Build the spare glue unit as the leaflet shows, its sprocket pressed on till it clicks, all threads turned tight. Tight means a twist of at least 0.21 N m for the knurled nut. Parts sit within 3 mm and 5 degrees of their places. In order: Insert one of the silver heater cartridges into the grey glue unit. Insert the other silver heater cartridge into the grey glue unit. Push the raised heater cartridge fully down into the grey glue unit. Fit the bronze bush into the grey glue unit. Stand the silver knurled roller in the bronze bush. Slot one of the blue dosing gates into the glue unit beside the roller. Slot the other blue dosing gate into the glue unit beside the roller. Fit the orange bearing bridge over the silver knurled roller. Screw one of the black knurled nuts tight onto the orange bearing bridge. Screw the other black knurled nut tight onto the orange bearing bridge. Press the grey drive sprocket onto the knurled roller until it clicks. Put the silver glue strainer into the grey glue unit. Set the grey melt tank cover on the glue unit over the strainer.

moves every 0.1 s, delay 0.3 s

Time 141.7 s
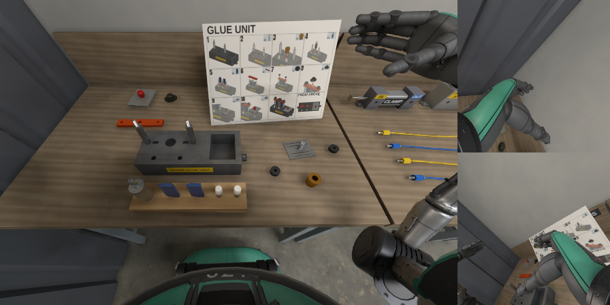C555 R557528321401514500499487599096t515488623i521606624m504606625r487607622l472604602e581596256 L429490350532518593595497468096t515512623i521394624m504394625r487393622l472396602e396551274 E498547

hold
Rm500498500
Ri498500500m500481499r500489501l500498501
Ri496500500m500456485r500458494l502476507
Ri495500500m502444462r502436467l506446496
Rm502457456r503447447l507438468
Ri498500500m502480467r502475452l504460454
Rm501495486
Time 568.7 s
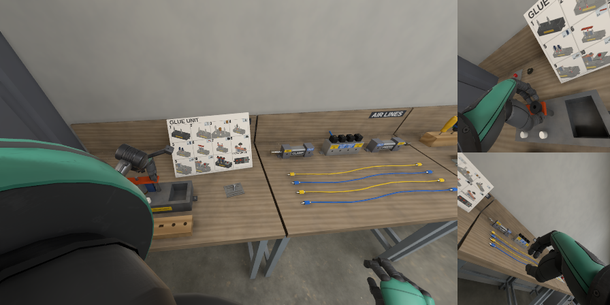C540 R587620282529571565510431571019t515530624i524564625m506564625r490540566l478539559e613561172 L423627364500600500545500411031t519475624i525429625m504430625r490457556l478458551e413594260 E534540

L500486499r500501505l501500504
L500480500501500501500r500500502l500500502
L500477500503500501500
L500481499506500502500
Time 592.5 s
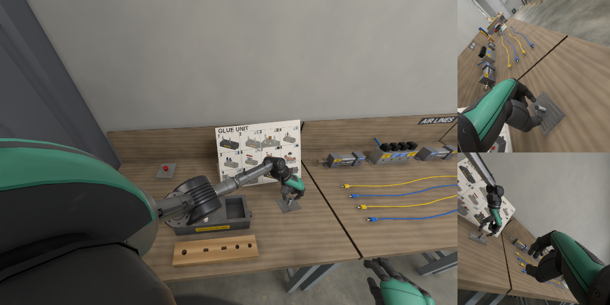C540 R587621282529571565510431571019t515530624i524564625m506564625r490540566l478539559e613561172 L568657360500600500400500496017t515475624i515431625m506456574r490460566l478461560e483586309 E534540

Lt500497500i500503500
Lt500495500i500505500
Li500505500
Lt500496500i500505500
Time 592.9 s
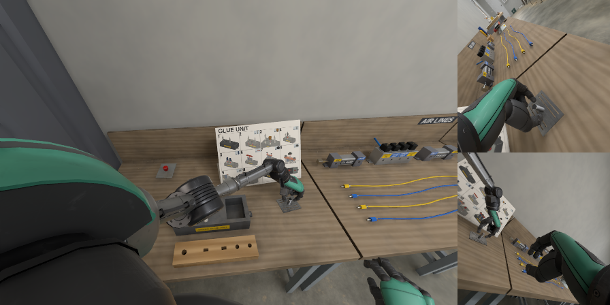C540 R587621282529571565510431571019t515530624i524564625m506564625r490540566l478539559e613561172 L568658360500600500400500497017t515475624i515431625m506456574r490460566l478461560e484586309 E534540

Lt500497500i500505500
Lt500497500i500506500
Lt500497500i501506500
Lt500496500i501506500
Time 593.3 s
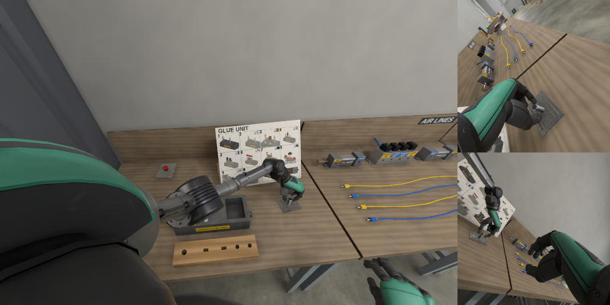C540 R587621282529571565510431571019t515530624i524564625m506564625r490540566l478539559e613561172 L568658360500600500400500497008t515470624i515436626m506457574r490460566l478461560e484586309 E534540

Lt500496500i500500499
Lt500497499i500504498
Lt501492497i502509496m500500498r500500498l500500498
Lt501488496i502515495m500500497r500500497l501500497
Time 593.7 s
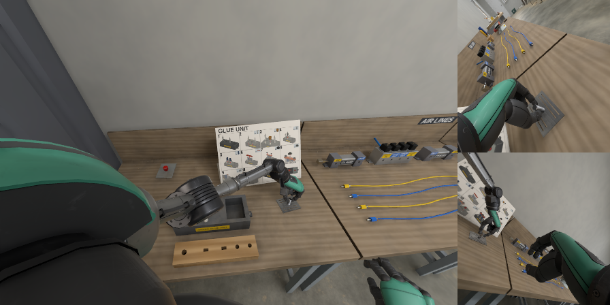C540 R587621282529571565510431571019t515530624i524564625m506564625r490540566l478539559e613561172 L568658360500600500400500497004t515468624i516441626m506457574r490460566l478461560e484586309 E534540

Lt501487496i502515495
Lm500500497r500500497l501499497
Lm500500497r500500497
Lm500500497l501500498
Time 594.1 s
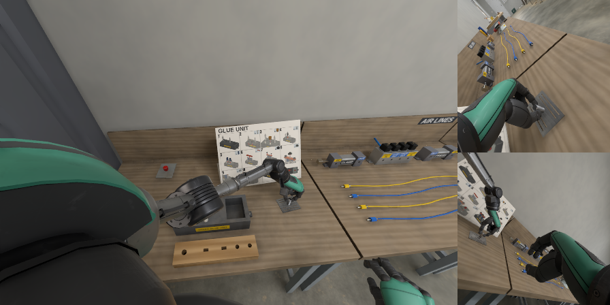C540 R587621282529571565510431571019t515530624i524564625m506564625r490540566l478539559e613561172 L568658360500600500400500496002t515466624i516443625m506456573r490460565l478461558e484586309 E534540

Lm500500497r500500497l500500498
L500497500
L500489500i502512496m500500497r500500497l500500498
L498480500500498500500
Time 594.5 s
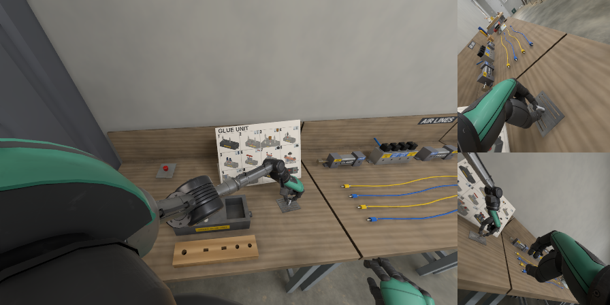C540 R587621282529571565510431571019t515530624i524564625m506564625r490540566l478539559e613561172 L568658360500600500400500497002t515467624i516444625m506456569r490460561l479460555e484586309 E534540

L492472498500494500500m500500497r500499498l500499498
L484468497500490500500
L478467495500486500500t502487496i502513495m500500497
L474468494500483500500m500499498r499499499l500499499
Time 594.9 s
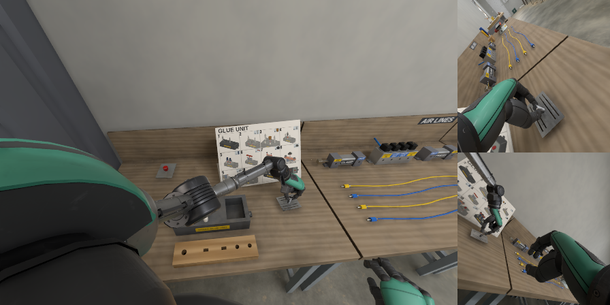C540 R587621282529571565510431571019t515530624i524564625m506564625r490540566l478539559e613561172 L567652360500600500400500494002t515467624i516443625m507456566r491460558l479460553e477589309 E534540

L473470494500482501500
L473473494500482501500
L473477494500482500500r500498499
L472481494499482500500
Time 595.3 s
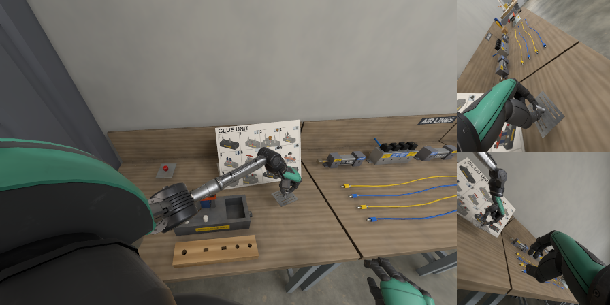C540 R587621282529571565510431571019t515530624i524564625m506564625r490540566l478539559e613561172 L558638357500600501404500473002t515467624i516443625m507455563r490459557l478459551e462594307 E534540

L472485494499481500500
L473490494500481501500
L473494494500482501500
L473498495500482500500
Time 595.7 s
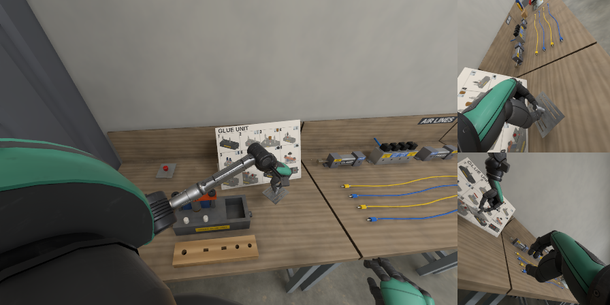C540 R587621282529571565510431571019t515530624i524564625m506564625r490540566l478539559e613561172 L547630355500600500413500451002t515467624i516443625m507455563r490457556l478458551e453596303 E534540

L472500495500482500500
L473501494500482501500
L473502494500482501500
L473504494500482501500
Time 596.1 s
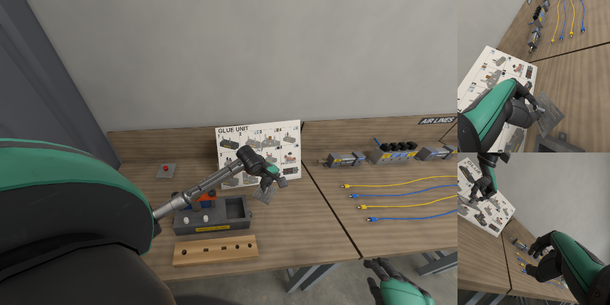C540 R587621282529571565510431571019t515530624i524564625m506564625r490540566l478539559e613561172 L534627352500600500432500426002t515467624i516443625m507455563r490457556l478458551e443600295 E534540

L472505494500482501500
L473505494500482501500
L473506494500482501500
L474507494501482500500
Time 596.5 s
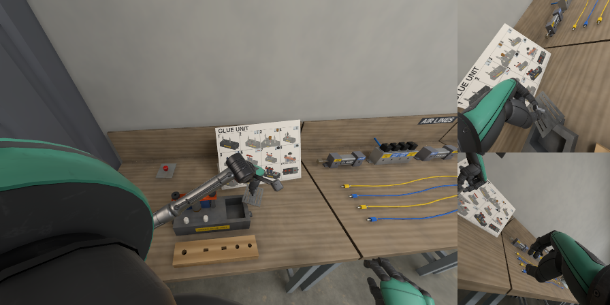C540 R587621282529571565510431571019t515530624i524564625m506564625r490540566l478539559e613561172 L523628349499600500452500412002t515467624i516443625m507455563r490457556l478458551e438601289 E534540

L479507495501486500500
L485508496500490501500
L491510498500493501500
L495511500
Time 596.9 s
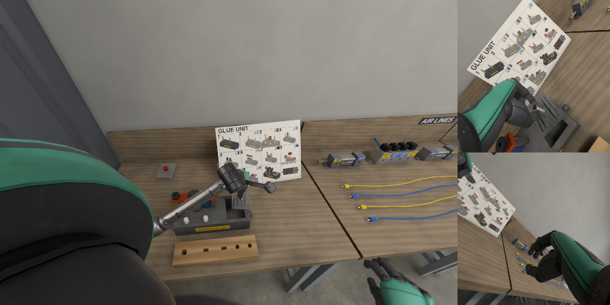C540 R587621282529571565510431571019t515530624i524564625m506564625r490540566l478539559e613561172 L511631346499600501477500403002t515467624i516443625m507455563r490457556l478458551e434603281 E534540

L498512500500499500500
L499512500
L500507499
hold
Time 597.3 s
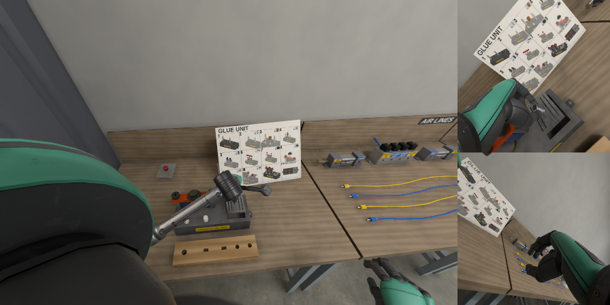C540 R587621282529571565510431571019t515530624i524564625m506564625r490540566l478539559e613561172 L506636345499600501488501401002t515467624i516443625m507455563r490457556l478458551e432603276 E534540

L500500500
hold
hold
L500499500
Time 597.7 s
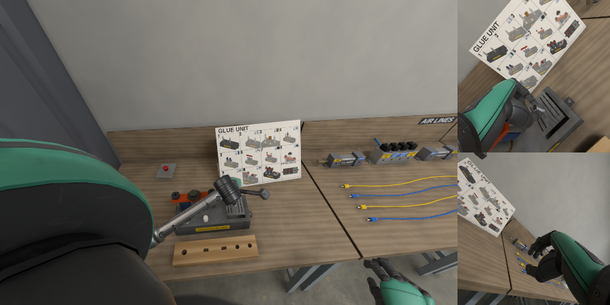C540 R587621282529571565510431571019t515530624i524564625m506564625r490540566l478539559e613561172 L506639345499600501489501401002t515467624i516443625m507455563r490457556l478458551e432603276 E534540

hold
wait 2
L500499500500500501500
L500500499502500503500
L501501499504500506500
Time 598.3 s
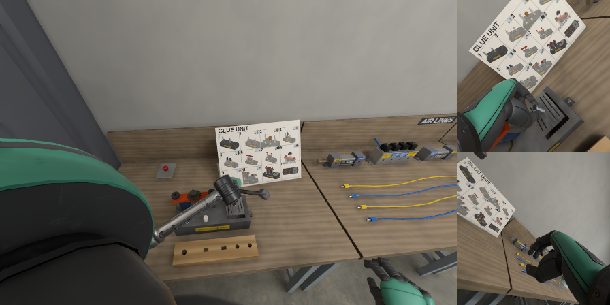C540 R587621282529571565510431571019t515530624i524564625m506564625r490540566l478539559e613561172 L506639345499600501489501401002t515467624i516443625m507455563r490457556l478458551e432603276 E534540

L502501499505500507500t502486495i502512495
L502501499505500508500
L501502498505500508500
L501502499505500507500
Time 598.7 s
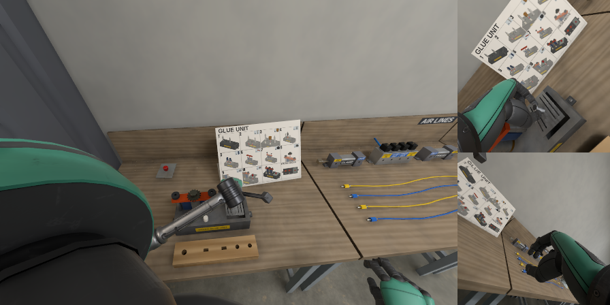C540 R587621282529571565510431571019t515530624i524564625m506564625r490540566l478539559e613561172 L506639345493600504488504401002t515467624i516443625m507455563r490457556l478458551e433603276 E534540

L501503499503500505500
L501503499
L501503498
L502502498
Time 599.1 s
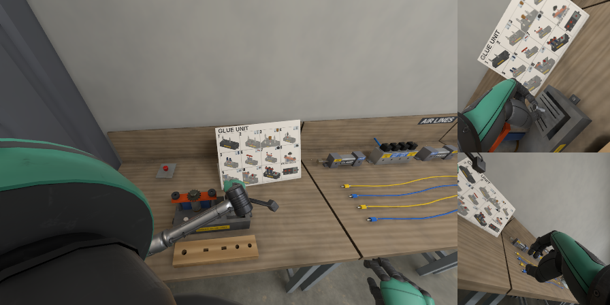C540 R587621282529571565510431571019t515530624i524564625m506564625r490540566l478539559e613561172 L506640345482598511488509401002t515466624i516443625m507455563r490457556l478458551e435604277 E534540

L504502497
L505501497501500500500
L504501497
L504501496
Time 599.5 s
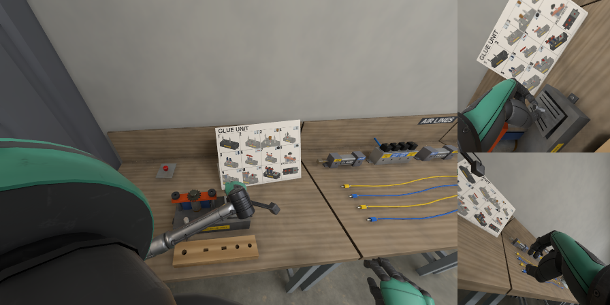C540 R587621282529571565510431571019t515530624i524564625m506564625r490540566l478539559e613561172 L507642344481597512487509401002t515466624i516443625m507455563r490457556l478458551e436604277 E534540

L503501497
L502502498
L501504499
L500505500
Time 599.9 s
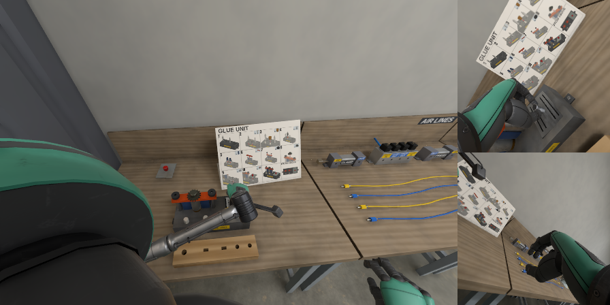C540 R587621282529571565510431571019t515530624i524564625m506564625r490540566l478539559e613561172 L509642343481597512487510401002t515466624i516443625m507455563r490457556l478458551e437605276 E534540

L500505500
L499504500
L499504500499500499500
L498504501498500498500
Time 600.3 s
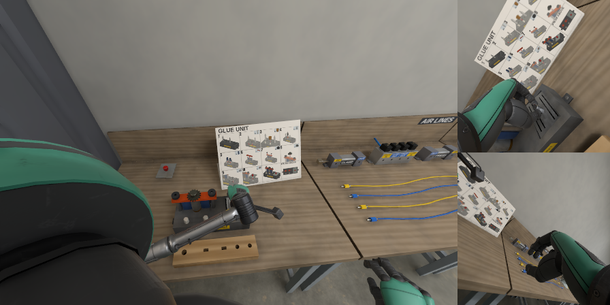C540 R587621282529571565510431571019t515530624i524564625m506564625r490540566l478539559e613561172 L509644343481597512487510401002t515466624i516443625m507455563r490457556l478458551e438605276 E534540

L498504501498500497500
L497504501497500496500
L497504502497500495500
L497503502497500495500
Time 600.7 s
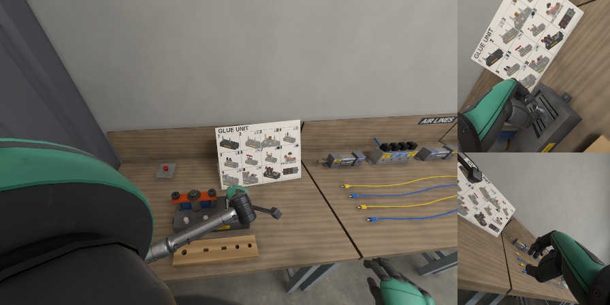C540 R587621282529571565510431571019t515530624i524564625m506564625r490540566l478539559e613561172 L509646343483598511488509401002t515466624i516443625m507455563r490457556l478458551e437605276 E534540

L497503502497500495500
L497503502497500495500
L497504502497500495500
L497504502497500495500
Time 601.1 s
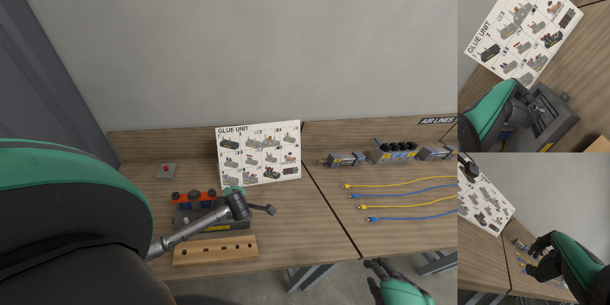C540 R587621282529571565510431571019t515530624i524564625m506564625r490540566l478539559e613561172 L508648344490599506488505401002t515466624i516443625m507455563r490457556l478458551e434604274 E534540

L498504501498500496500
L499504501499500498500
L500505501
L500505500
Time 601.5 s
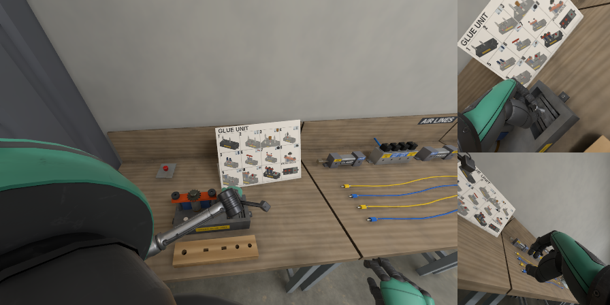C540 R587621282529571565510431571019t515530624i524564625m506564625r490540566l478539559e613561172 L507650344498600502488501401002t515466624i516443625m507455563r490457556l478458551e432604274 E534540

L500505500
L500505500
L500505500
L500505500
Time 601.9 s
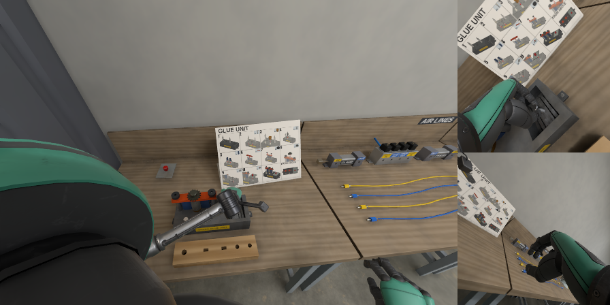C540 R587621282529571565510431571019t515530624i524564625m506564625r490540566l478539559e613561172 L507652344498600501488501401002t515466624i516443625m507455563r490457556l478458551e432604273 E534540

L500505500
L500504500
hold
L500502499
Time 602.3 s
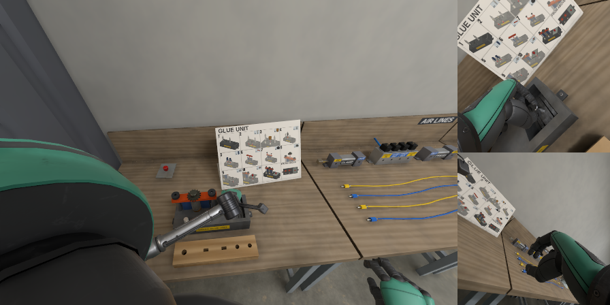C540 R587621282529571565510431571019t515530624i524564625m506564625r490540566l478539559e613561172 L507655344498600501488501401002t515466624i516443625m507455563r490457556l478458551e432604273 E534540

hold
hold
L500500500500500500500
hold
hold
L500500500
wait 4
Lt502491497i501509497
Lt501497499i501503499
Lt500501500i500499500
Lt500501500i500499500
Lt500502500i500498500
Lt500502500i499498500
Lt500503500i499497500
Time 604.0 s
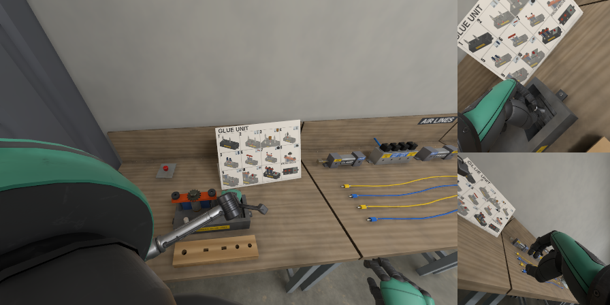C540 R587621282529571565510431571019t515530624i524564625m506564625r490540566l478539559e613561172 L507655344498600502488502401004t515467624i516441625m507455563r490457556l478458551e432604273 E534540

Lt500502500i499496500m500500501r500501501l500500501
Lm500502504r500502504l500501504
Li500497500m500501504l500501503
L500497500t500501501m500501507r500501507l501502505
L500489500r500501505l500501503
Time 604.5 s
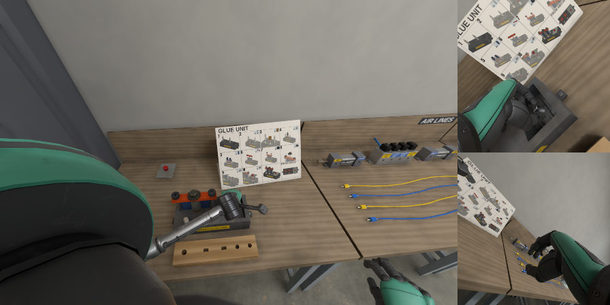C540 R587621282529571565510431571019t515530624i524564625m506564625r490540566l478539559e613561172 L507655344498600502488502401009t515471624i515437625m507455563r490458556l478458551e432604273 E534540

L499480501t500504501i499496500r500501504l500500503
L498471504501498499500t501509500i500491500m500500502r500500502l500500502
L495467509504496497500t501509500i500491500m500500502r500500502
L491471518507493495500t500507500m499500502l501500501
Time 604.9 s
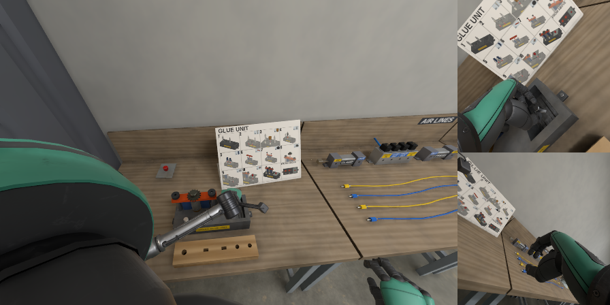C540 R587621282529571565510431571019t515530624i524564625m506564625r490540566l478539559e613561172 L507651345498600502489502401011t515472625i515434625m507457571r490460564l478460557e432604273 E534540

L488478526510490493500m499500502l501500501
L488482530512488492500
L487483530512488492500m500500501e499500499
L486483530512488492500l500501501
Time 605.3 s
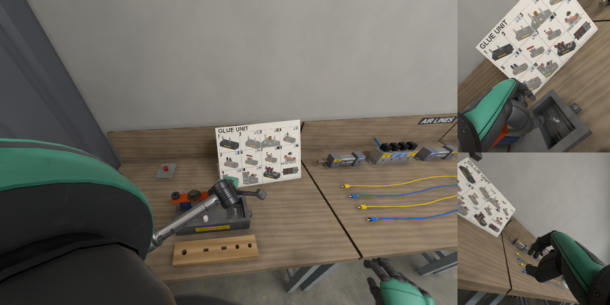C540 R587621282529571565510431571019t515530624i524564625m506564625r490540566l478539559e613561173 L503639352505599512499512401025t515481625i515426625m506457573r490460566l479460558e431603273 E534540

L484484529511488492500
L480486529510489493500
L476488529510489494500
L472491528509489494500e499499500
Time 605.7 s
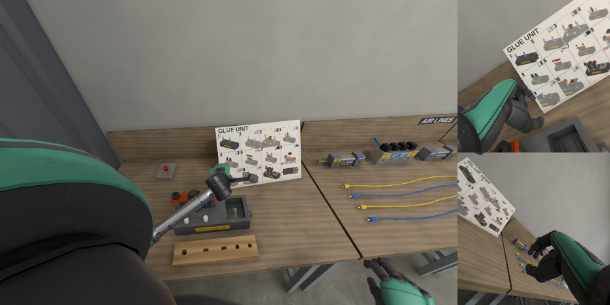C540 R587620282529571565510431571019t515530624i524564625m506564625r490540566l478539559e613561172 L498632364512595528517526405025t515481625i515425625m506457574r490460566l479461559e431603273 E534540

L468493528507489495500e497498502
L463495528506489496500e496498503
L460497528505489496500e496498503
L457499527504490496500e495497504
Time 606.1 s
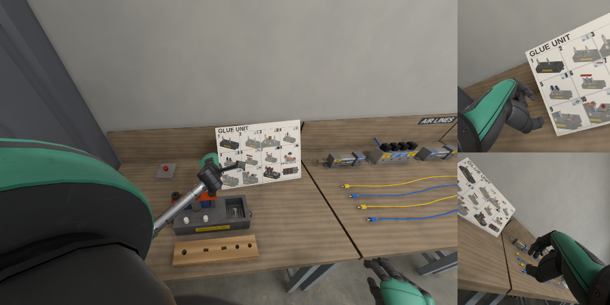C540 R587621282529571565510431571019t515530624i524564625m506564625r490540566l478539559e613561172 L485627379514589544537536414025t515481625i515425625m506457574r490460566l479461560e431603273 E534540

L456499527503490497500e495497506
L455500527503490497500e496497507
L455502525503490496500e498497507
L456505522503490494500e498498505
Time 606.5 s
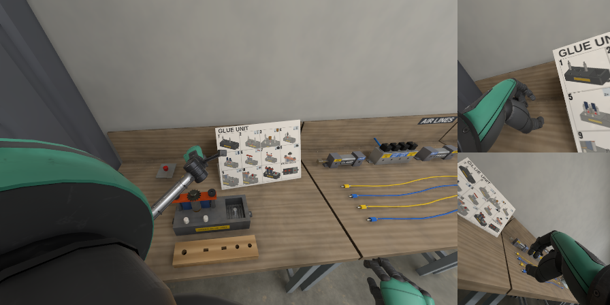C540 R587621282529571565510431571019t515530624i524564625m506564625r490540566l478539559e613561172 L469626389512585550550539423025t515481625i515425625m506457574r490460566l479461560e429602274 E534540

L457507518502490493500
L457511514502491491500
L458514510501491490500
L459519505501491488500
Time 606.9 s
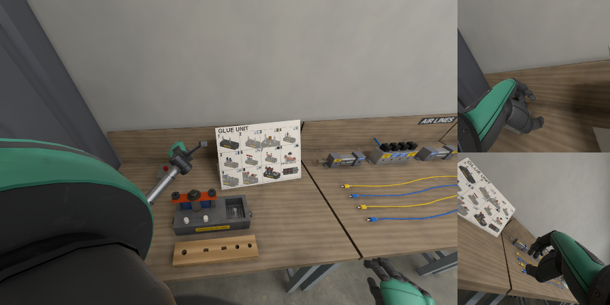C540 R587620282529571565510431571019t515530624i524564625m506564625r490540566l478539559e613561172 L449628400511582556564537433025t515481625i515425625m506457574r490460566l479461560e427601277 E534540

L461521502501492486500e496498497
L461524498500492485500e493497496
L461525496500492484500e494497497
L464525495500492485500e494498498
